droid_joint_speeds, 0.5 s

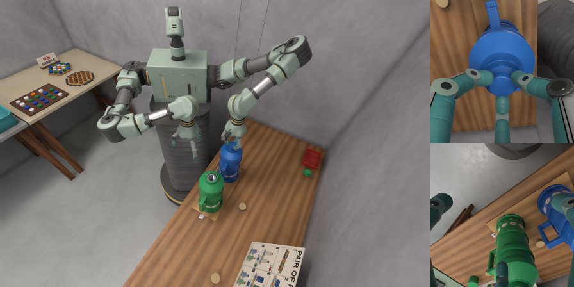R joints 90 3 -78 112 -131 127 161, 347 63 296, 0 0 -100, 11 99 0, 127, tips 0 -72 147, 62 35 147, -62 36 147. L joints -31 135 27 138 -89 64 -51, 330 270 296, 0 0 -100, -14 -99 0, 26, tips 0 20 147, 18 -10 146, -19 -11 145. Torso joints 428. Base. Camera 923 148 1025, -63 4 -78, 1 100 4

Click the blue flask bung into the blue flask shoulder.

[0.00, 0.00, 0.00, -0.01, 0.00, 0.00, -0.01, 0.11, 0.000, 0.000, 0.000, 0.000, 0.000, 0.000, 0.000, 0.000, 0.000, -0.07, 0.00, -0.02, 0.00, -0.07, -0.06, 0.06, 0.93, 0.000, 0.000, 0.000, -0.005, 0.000, -0.001, 0.006, 0.004, -0.004, 0.000, 0.000, 0.000, 0.000]
